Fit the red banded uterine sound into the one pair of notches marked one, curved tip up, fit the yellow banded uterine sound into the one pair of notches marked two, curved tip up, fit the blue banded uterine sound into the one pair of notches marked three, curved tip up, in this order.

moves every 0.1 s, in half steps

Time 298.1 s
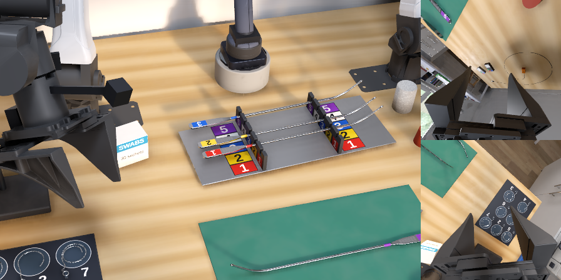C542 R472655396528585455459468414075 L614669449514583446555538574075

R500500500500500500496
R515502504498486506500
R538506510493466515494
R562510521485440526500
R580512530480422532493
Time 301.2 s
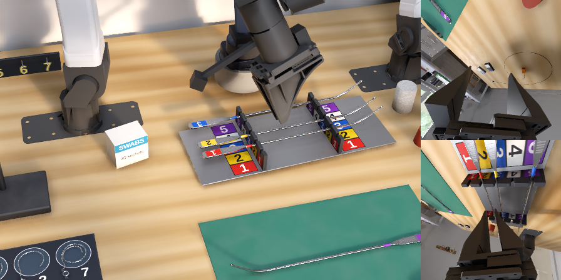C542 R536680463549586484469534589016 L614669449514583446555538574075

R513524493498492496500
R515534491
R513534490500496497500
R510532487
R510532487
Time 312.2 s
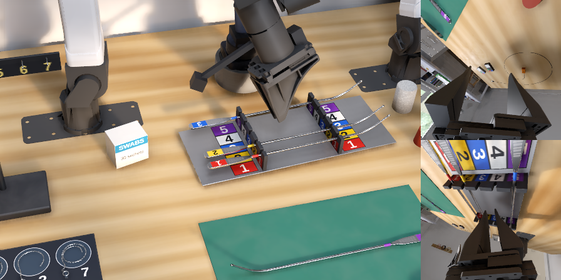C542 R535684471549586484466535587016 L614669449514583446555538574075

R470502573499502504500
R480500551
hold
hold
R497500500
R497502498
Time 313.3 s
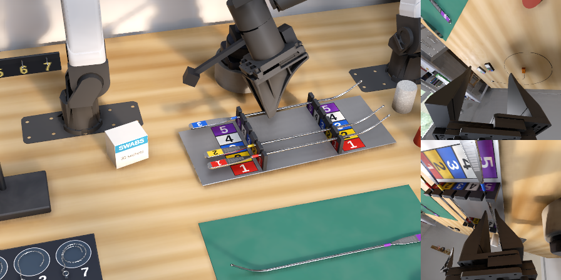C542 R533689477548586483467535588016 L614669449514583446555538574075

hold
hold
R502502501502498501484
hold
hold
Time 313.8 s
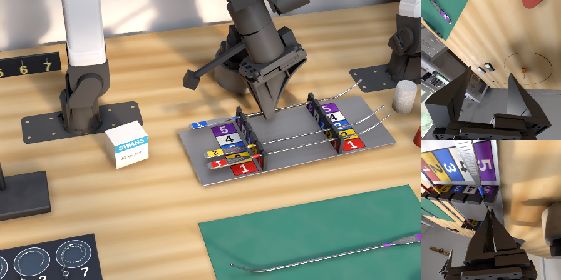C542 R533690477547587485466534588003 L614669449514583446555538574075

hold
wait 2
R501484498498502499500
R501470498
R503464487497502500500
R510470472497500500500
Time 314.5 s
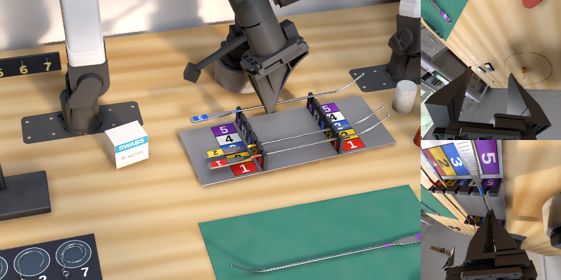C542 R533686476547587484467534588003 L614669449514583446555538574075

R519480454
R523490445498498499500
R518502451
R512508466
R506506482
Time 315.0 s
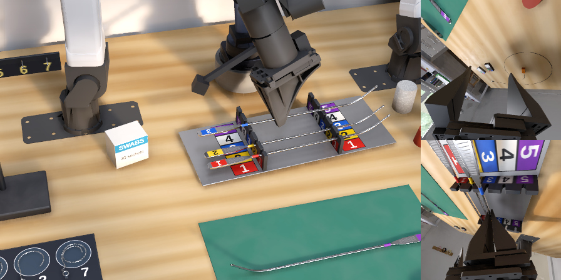C542 R536685466547586483467535587003 L614669449514583446555538574075

R503504492
hold
hold
R502508504
R502514507501500498500
R503518505
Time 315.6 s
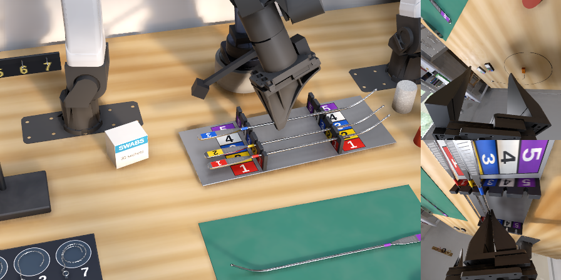C542 R536686466547587483467535587003 L614669449514583446555538574075

R503518502
R503518502
R502518504
R500514503
hold
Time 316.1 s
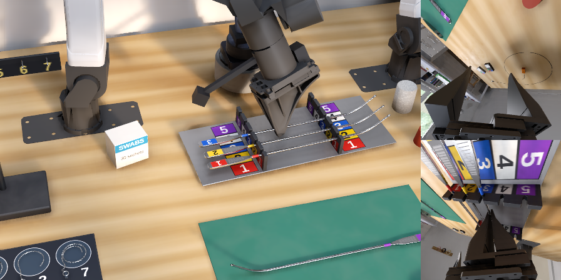C542 R537690466548586483467536587003 L614669449514583446555538574075

hold
hold
R500504503502500501513
hold
hold
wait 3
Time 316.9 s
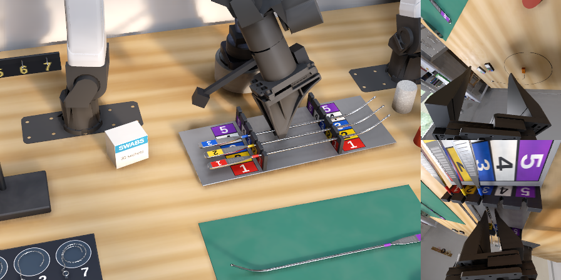C542 R537691466548586483466535587016 L614669449514583446555538574075

R497482508500502500500
R493464512
R493448502
R494440482500500500512
R493438461498498499500
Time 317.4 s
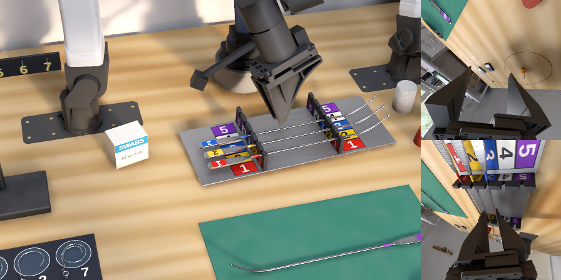C542 R536681465548586483467535588028 L614669449514583446555538574075

R491440444499498502531
R491448431
R491454424500498500525
R488458419500498500500
R490462423
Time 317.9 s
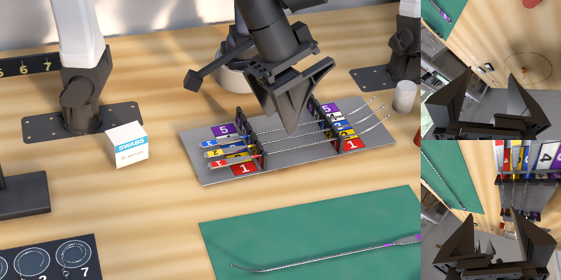C542 R533670448548586483466536587075 L614669449514583446555538574075

R492474448
R496488476
hold
hold
hold
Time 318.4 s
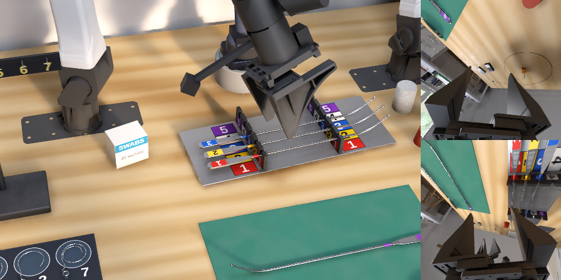C542 R533667443548586483466536587075 L614669449514583446555538574075

hold
R499500502
hold
hold
hold
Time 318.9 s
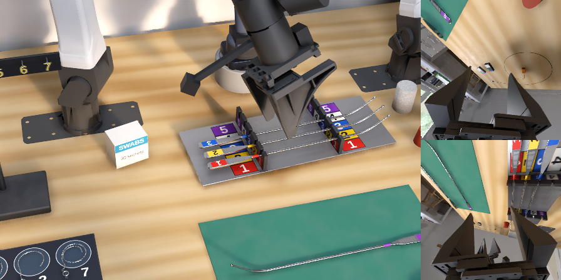C542 R533667443548586483466536587075 L614669449514583446555538574075

done
